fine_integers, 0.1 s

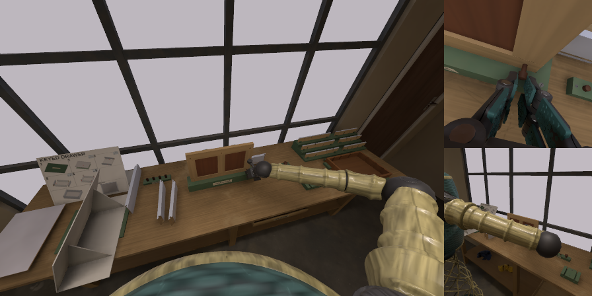R 745 -236 900, 55 11 -83, 19 -98 0, 13. Base. Head -5 41. Camera 135 -8 1674, 75 -6 -66, -8 -100 0
74495,-23620,90041,-29394,-2759,-8929,1254,0,0,0,-791,7143

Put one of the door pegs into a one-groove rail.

75210,-23538,90098,-29387,-2750,-8954,0,1,-2,3,-820,7147
